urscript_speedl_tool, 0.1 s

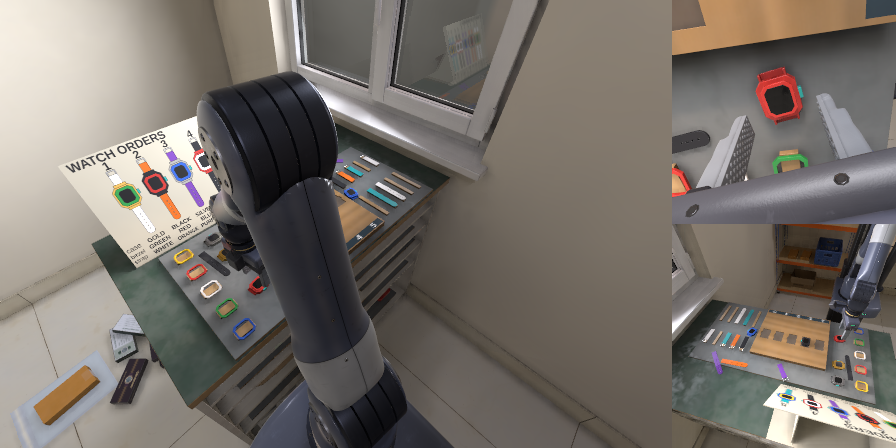R -194 606 408, 0 100 0, 82 0 -58, 55. Base. Head -43 46. Camera 1530, 0 72 69, 100 0 0

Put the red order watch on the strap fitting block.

speedl(in_tool([-0.002, -0.003, 0.122, 0.00, 0.00, 0.00]), a=5)
rq_move(127)
set_base([0.000, 0.000, 0.00])
set_head([0.00, 0.00])
